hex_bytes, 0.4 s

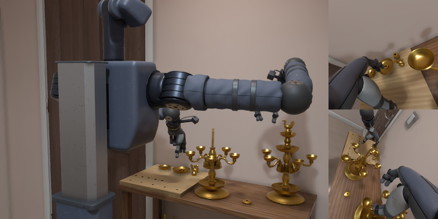R 396 185 1297, 0 100 0, -54 0 84, 53, tips 15 12 124, 24 81 125, 6 81 125, -10 40 66, -21 39 59. L 73 380 1537, -1 100 -1, -28 -1 -96, 89, tips 15 5 124, 24 -99 126, 7 -98 125, -10 -40 65, -21 -39 59. Base. Camera 529, 0 12 99, 100 0 0

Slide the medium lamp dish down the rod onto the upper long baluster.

80080080080080080071A80080080080080080080080080080080080080080080076B481A467F481D34F0007FB8317F38047C97F38017CA801800800800800800800800800800
